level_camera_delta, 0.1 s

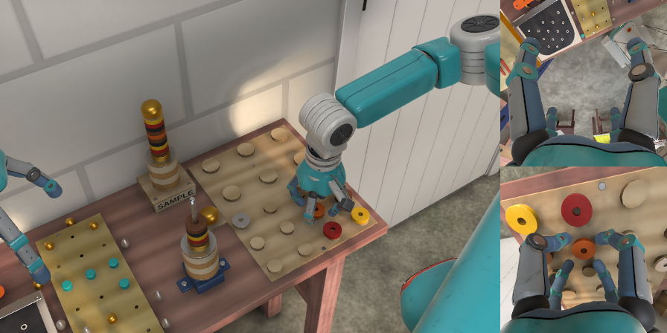R 108 800 620, -1 100 0, -92 -1 40, 45, tips 0 -29 123, 29 0 123, 0 29 123, -29 0 123. L -262 445 313, 0 100 0, 61 0 79, 126, tips 0 73 123, 73 0 123, 0 -73 123, -73 0 123. Camera 819, -1 74 67, 100 2 0

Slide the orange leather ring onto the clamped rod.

R500507500500500500484t500511500i488500500m500489500r511500500 L500500500
